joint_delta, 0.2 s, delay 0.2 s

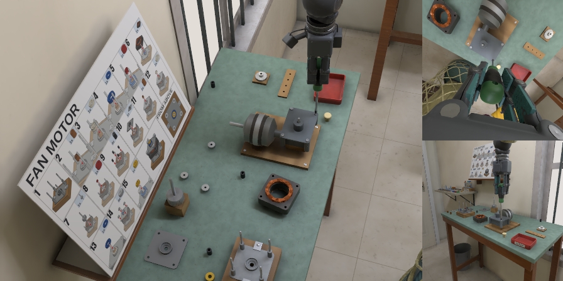R joints 113 48 66 121 -79 -77 -126, 619 -162 242, -2 0 -100, 25 -97 -1, 31. Torso joints 718. Camera 446 786 1278, 27 -53 -80, -93 -34 -9

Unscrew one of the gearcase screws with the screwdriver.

R490502515501499488146489
